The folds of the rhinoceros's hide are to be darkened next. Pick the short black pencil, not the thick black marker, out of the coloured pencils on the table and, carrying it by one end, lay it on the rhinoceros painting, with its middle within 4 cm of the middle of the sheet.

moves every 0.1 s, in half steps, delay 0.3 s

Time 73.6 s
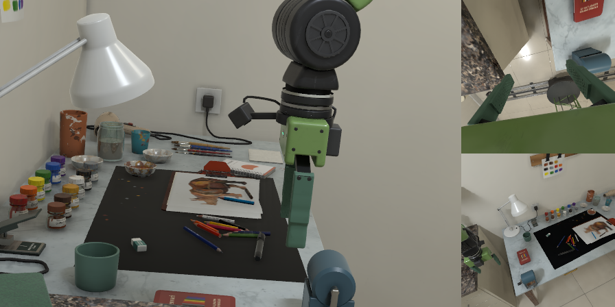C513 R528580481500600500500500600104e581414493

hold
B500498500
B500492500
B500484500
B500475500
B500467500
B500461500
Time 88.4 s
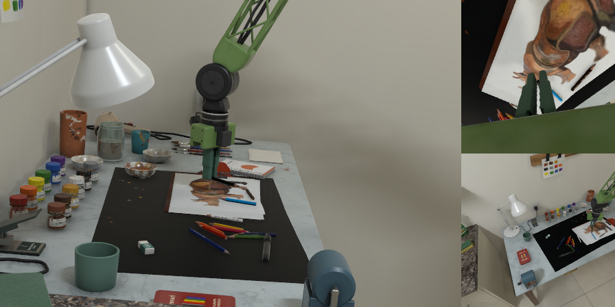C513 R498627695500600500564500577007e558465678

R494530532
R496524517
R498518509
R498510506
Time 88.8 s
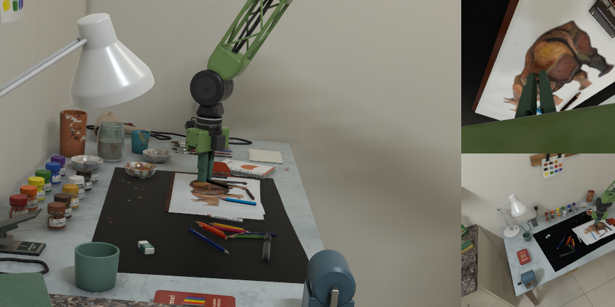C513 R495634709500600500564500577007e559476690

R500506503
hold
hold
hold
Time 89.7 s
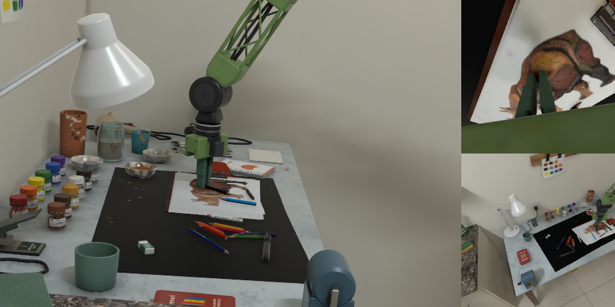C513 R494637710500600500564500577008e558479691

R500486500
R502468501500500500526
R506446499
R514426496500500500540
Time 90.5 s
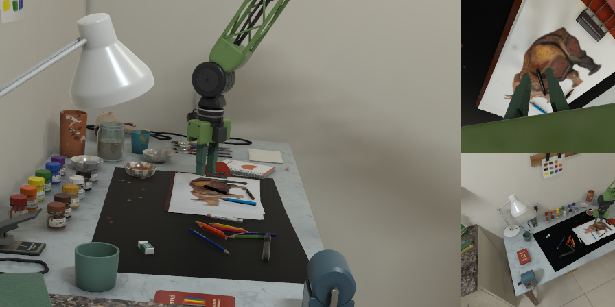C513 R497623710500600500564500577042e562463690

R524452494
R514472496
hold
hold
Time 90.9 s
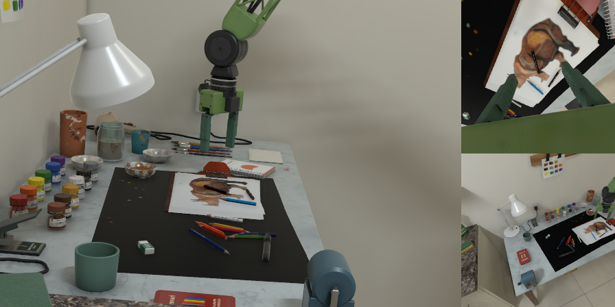C513 R503606708500600500564500577099e567447688

hold
R500500500
hold
hold
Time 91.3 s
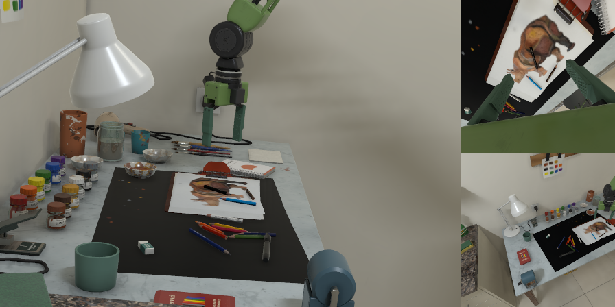C513 R504603708500600500564500577104e568446688

hold
hold
hold
hold
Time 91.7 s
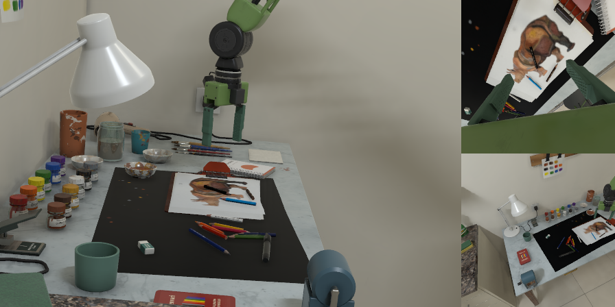C513 R504603708500600500564500577104e568446688

hold
hold
hold
hold
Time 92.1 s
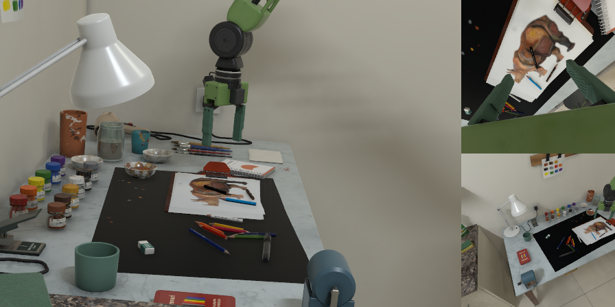C513 R504603708500600500564500577104e568446688

done
